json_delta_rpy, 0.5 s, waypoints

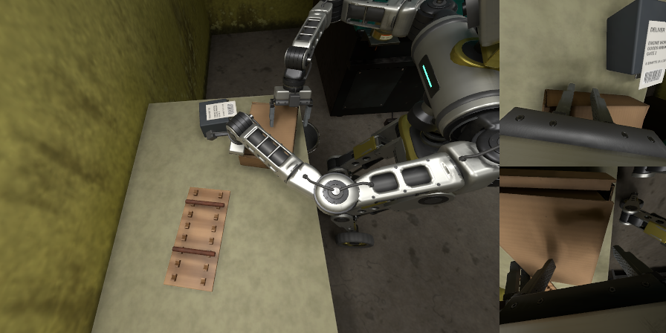R 424 -33 88, 3 40 -92, -98 -15 -10, 108. L 597 39 54, 18 -35 -92, -9 -93 34, 30. Base. Camera 462 485 723, 11 -47 -88, -99 -10 -7

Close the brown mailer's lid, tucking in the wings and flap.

{"right": {"position": {"x": -3.6, "y": -0.5, "z": -12.5}, "rotation": {"roll": 0.0, "pitch": 4.8, "yaw": 0.0}}, "left": {"position": {"x": -0.4, "y": -0.1, "z": -0.8}, "rotation": {"roll": 0.0, "pitch": 0.1, "yaw": 0.1}}, "base": {"forward": -0.3, "left": 0.0, "turn_left": 0.0}}
